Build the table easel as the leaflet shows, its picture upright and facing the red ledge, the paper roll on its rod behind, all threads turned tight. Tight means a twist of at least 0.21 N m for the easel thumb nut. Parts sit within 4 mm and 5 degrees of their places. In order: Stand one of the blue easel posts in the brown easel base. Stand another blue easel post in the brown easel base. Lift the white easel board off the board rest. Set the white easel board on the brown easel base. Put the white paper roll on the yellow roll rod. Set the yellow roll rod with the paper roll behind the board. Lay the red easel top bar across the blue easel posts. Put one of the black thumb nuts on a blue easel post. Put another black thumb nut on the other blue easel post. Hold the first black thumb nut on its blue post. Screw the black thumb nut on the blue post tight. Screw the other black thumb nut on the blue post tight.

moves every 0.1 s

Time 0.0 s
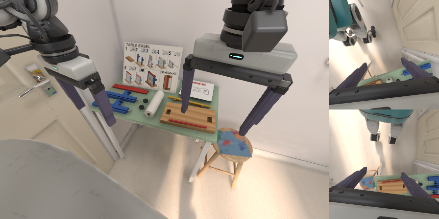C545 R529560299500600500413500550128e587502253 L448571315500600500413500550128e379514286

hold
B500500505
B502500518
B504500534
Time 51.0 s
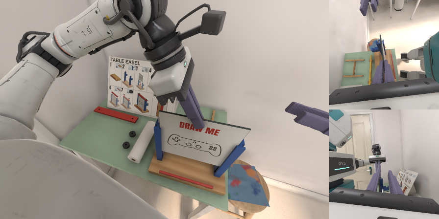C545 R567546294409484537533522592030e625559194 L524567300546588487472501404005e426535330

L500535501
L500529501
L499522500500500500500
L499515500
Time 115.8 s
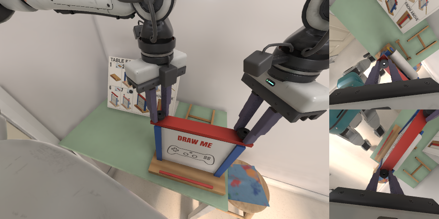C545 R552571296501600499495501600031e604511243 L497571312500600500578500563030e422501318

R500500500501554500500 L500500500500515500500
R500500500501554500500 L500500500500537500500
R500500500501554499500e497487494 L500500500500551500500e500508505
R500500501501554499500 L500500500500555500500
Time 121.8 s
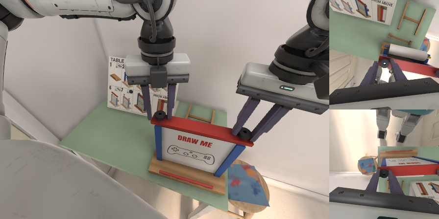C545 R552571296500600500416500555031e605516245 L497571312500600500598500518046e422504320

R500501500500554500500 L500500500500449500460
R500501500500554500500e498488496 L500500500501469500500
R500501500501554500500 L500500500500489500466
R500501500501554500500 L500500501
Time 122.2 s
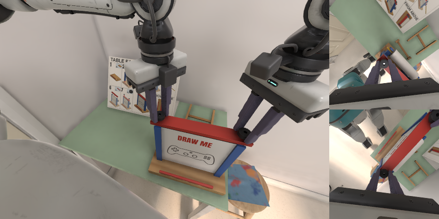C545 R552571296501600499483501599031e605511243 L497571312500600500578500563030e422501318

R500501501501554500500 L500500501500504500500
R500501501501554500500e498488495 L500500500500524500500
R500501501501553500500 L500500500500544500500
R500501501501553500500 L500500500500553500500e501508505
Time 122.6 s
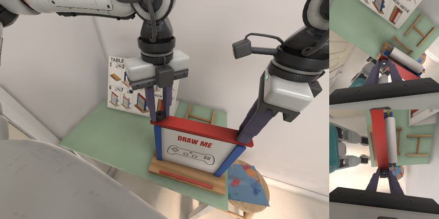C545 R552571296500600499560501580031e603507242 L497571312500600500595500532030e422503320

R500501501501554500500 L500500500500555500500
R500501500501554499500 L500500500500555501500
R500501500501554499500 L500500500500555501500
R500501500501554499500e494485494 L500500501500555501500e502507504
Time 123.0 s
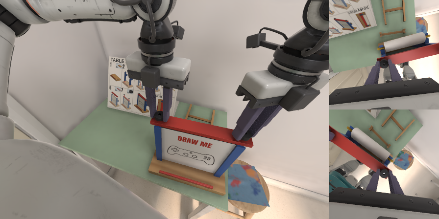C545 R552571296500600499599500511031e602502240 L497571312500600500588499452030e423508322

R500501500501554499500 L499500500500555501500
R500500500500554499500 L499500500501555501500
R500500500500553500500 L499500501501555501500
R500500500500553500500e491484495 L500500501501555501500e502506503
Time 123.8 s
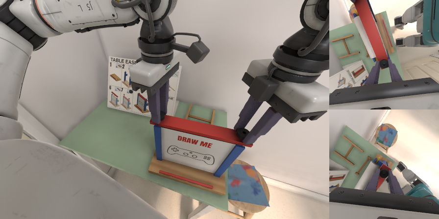C545 R552571296500600499504499400031e594489236 L497571312500600499443499418030e424515325

R500500500501554500500 L500500500501555500500
R500501501501553500500 L500500500501555500500e502505502
R500500501501550500515 L500500501500555500500
R500500501500531499500 L500500501500554500500
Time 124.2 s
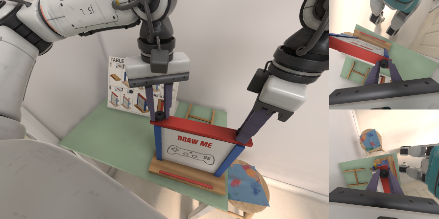C545 R552571296500600499432500427031e589483234 L497571312500600500401500487030e425519327

R500499501500511499500 L500500500500554500500
R500499500 L500500500501555501500e504506503
R500499500501496500500 L500500500501555501500
R500500500501477500500 L499500500501555501500
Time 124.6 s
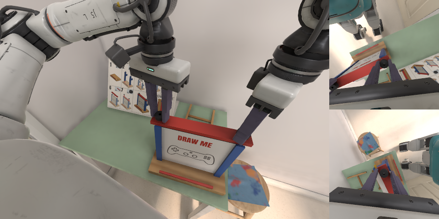C545 R552571296500600500426500432046e588483234 L497571312501600500423501564030e426523328

R500501500500457500500 L499500500501555501500e503505502
R501500500500448500500 L500500500501555501500
R500500500500446500500 L500500501501551501516
R500500500500446500500e511513504 L499499501501532501500
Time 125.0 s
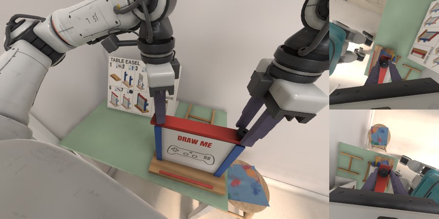C545 R552571296500600500490500401046e594489236 L497571312501600499493501600030e427526329

R500500500500446500500 L499499501501512501500
R500500500500446500500
R500500500500446500500 L501500500501496501500
R500500500500447500500 L500500500500476500500e499493498
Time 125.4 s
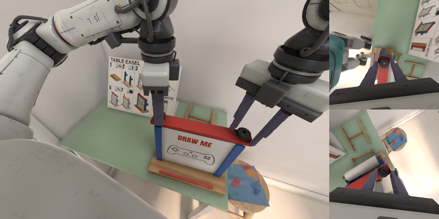C545 R552571296500600500566500425046e598495238 L497571312500600500502500600046e428526329

R500500500499447500500 L500500500500456500500
R500500500499446500500 L500500500500447500500
R500501500500446500500e505511503 L500500500500445500500
R500501500500447500500 L500500500500445500500e496491497
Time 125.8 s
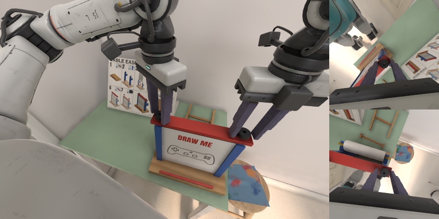C545 R552571296500600500600500496046e601501240 L497571312500600500434500575046e426523328

R500500500500447500500 L500500499500445500500
R500500500500446500500 L500500500500445500500
R500500500499446500500 L500500500500445500500e497492497
R500500500499446500500 L500500500501445500500
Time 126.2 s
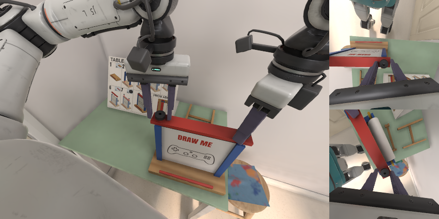C545 R552571296501600500571500570046e603506242 L497571312499600500400499501046e425519327

R500500500500446500500 L500500500501445500500
R500500500500447501500e503509502 L500500500500446499500e496491497
R500500500500447500500 L500500500500446499500
R500500500500446500500 L500500500500445500500
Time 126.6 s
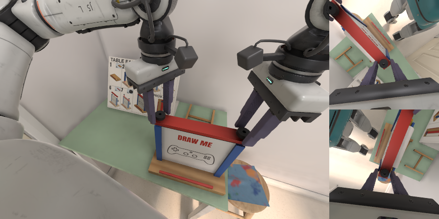C545 R552571296500600500498500600046e605511243 L497571312500600500432500427046e424516326

R500501500499446500500 L500500500500445500500e498491496
R500500500499446500500 L500500500500445500500
R500500500500450500500e501506502 L500500500500449500500
R500500500500469500500 L500500500500468500500
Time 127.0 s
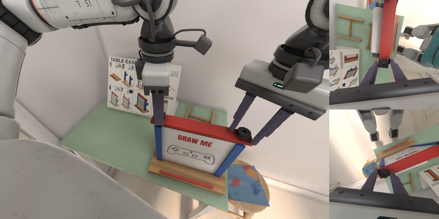C545 R552571296500600500427500568046e605515244 L497571312500600500506500400046e424512324

hold
hold
R500500500500500500500
hold
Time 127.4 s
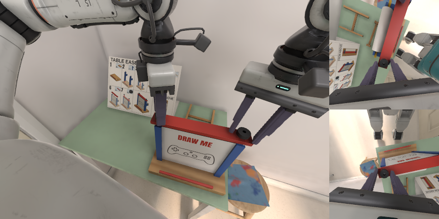C545 R552571296500600500420500561046e605516245 L497571312499600500516500401046e424512324

R500500500500496500460 L500500500500496500500
R500500500500478500460 L500500500500477500500
R500500500500461500460 L500500500501456500500
R500500500500471500500 L500500500501447500500e498489495
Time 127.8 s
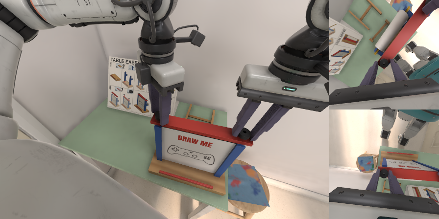C545 R552571296500600500404500528031e606517245 L497571312499600500557500418046e423510323

R500500500500490500469 L500499500500445500500
L500499500500445499500
L500500500500445500500e498490494
R500500500500500500500 L500501500500445500500
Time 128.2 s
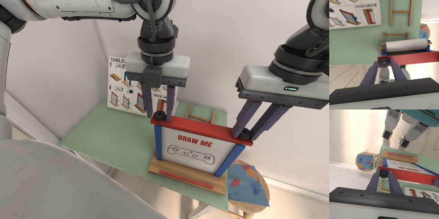C545 R552571296500600500403500524030e606518245 L497571312500600500599500487046e422506321

L501500500501445500460
L500500500500446500460
R500500500500503500500 L500500500500449500460e500489494
R500500500500522500500 L500500500500468500461
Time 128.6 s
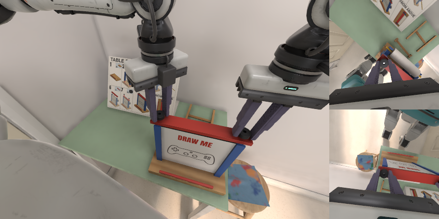C545 R552571296500600500405500530030e606518245 L497571312500600500580500559030e422501319

R500500500500541500500
R500500500500550500500e499490497 L500500500500499500500
R500500500500551500500 L500500500500504500500
R500500500501551500500 L499500500500522500500
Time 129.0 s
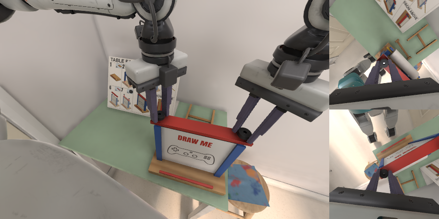C545 R552571296501600499450501587030e605514244 L497571312500600500582500557030e423501318

R500500500501552500500 L499500500500542500500
R501500500501552500500e499489495 L499500500500551500500
R501500500501551500500 L499500501500552500500
R501500501501551500500 L499500501500552501500e502507504
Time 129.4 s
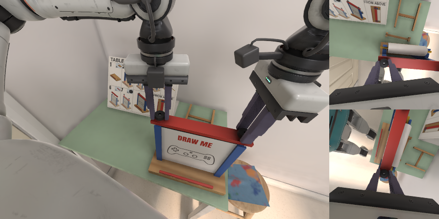C545 R552571296501600499526500597030e604510243 L497571312501600500599499485030e422506321

R500500501501552500500 L499500501501553501500
R500500500501552500500 L500500501501553501500
R500500500501551500500e497487495 L500500500501553501500
R500500501501551500500 L500500500501553501500
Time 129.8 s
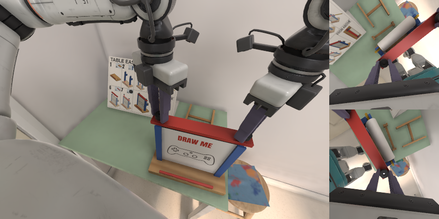C545 R552571296500600499586500550030e603506241 L497571312501600500558499418030e423510323

R500500501501551500500 L499500501501552501500e502506503
R500500500501551499500 L499500501500552501500
R500500500501551499500 L500500501501553500500
R500500500500552499500e494485495 L500500500501553500500e503506503
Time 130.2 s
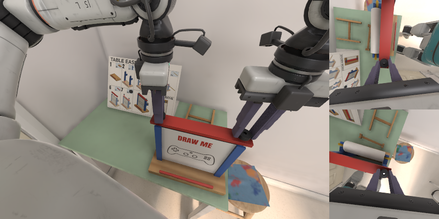C545 R552571296500600500597500475030e601501239 L497571312500600499482499402030e423513324

R500500500500552500500 L500500500501552500500
R500500500500551500500 L500500500501552500500
R499500500500551500500 L500500501501553500500e503505502
R499500500501551500500 L501500501500553500500
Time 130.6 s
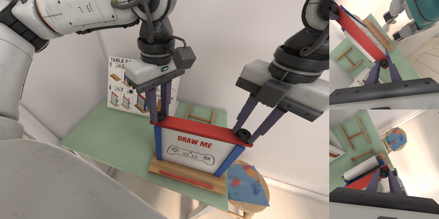C545 R552571296500600499551499414030e598495238 L497571312500600500417500444030e424516326

R499500500501552500500 L500500500500552500500
R498500500500552500500e488484495 L500500500500553500500
R499500501500549500500 L500500500500553501500
R500500501501531500500 L499500500501553501500e504504502
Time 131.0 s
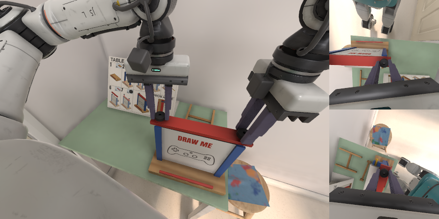C545 R552571296501600499483499402032e594489236 L497571312501600500402501520030e425520327

R500500501501512500500 L499500500501553501500
L499500500501553501500
L499500500500551501500
R500500500 L499500500500532501500
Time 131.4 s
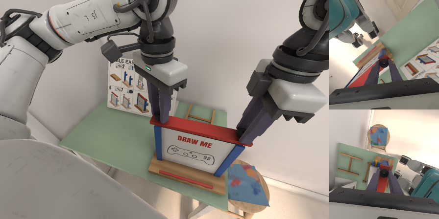C545 R552571296501600499478500402030e593488236 L497571312500600500440500580031e426523328

L499500500500512501500
hold
hold
R500500500500510500500 L499500500500511500500
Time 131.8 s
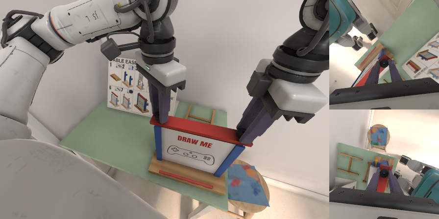C545 R552571296501600500476500403030e593488236 L497571312500600500445500584030e426524328

R500500500500519500500 L499500501500520500500e500498499
R500500500501515500500 L499500501501516501500
hold
hold
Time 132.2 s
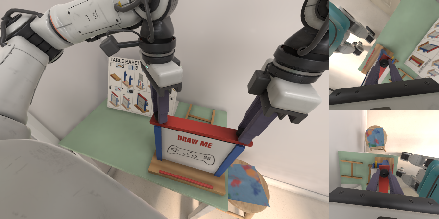C545 R552571296500600500462500408030e592486235 L497571312500600500460500592031e427523328

R499500496 L497500496
R498500493 L496500492
R498500492 L496500492
R498500493 L497500494
